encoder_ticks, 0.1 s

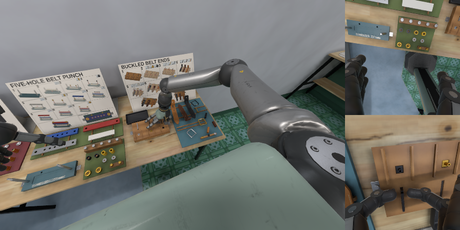R joints 82 29 -108 87 -59 -2 62, 541 -116 32, 1 16 -99, 8 98 16, 16, tips 0 -19 129, 23 99 132, 0 15 131, -23 103 129. L joints 152 61 -136 128 -84 28 -123, 399 339 347, 0 0 -100, 0 -100 0, 126, tips 0 76 145, 23 -74 147, 0 -74 147, -23 -74 147. Torso joints 790. Base. Head -22 54. Camera 122 -26 707, 54 -22 -81, -37 -93 0
2978,2378,817,3039,1373,2029,2755,16,0,-19,129,23,99,132,0,15,131,-23,103,129,3783,2739,504,3501,1097,2368,647,126,0,76,145,23,-74,147,0,-74,147,-23,-74,147,790,0,0,2048,1798,2663

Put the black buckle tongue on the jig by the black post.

2989,2391,823,3056,1364,2033,2758,16,0,-18,130,23,102,130,0,15,131,-23,102,129,3784,2739,505,3501,1096,2368,648,126,0,76,145,23,-74,147,0,-74,147,-23,-74,147,790,0,0,2048,1799,2663
